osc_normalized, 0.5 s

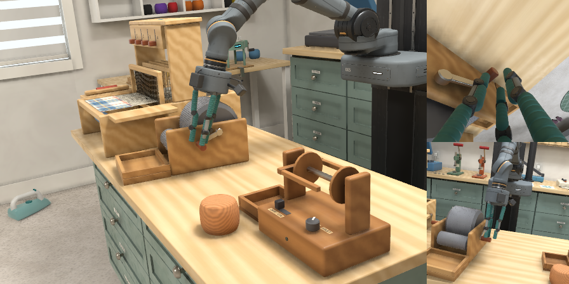R 736 20 117, 29 -4 -96, 15 99 0, 31. Camera 1233 1173 479, -40 -87 -29, -89 44 -9

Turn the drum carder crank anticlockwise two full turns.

[-0.231, 0.031, -0.252, 0.041, 0.294, 0.002, 0.52]
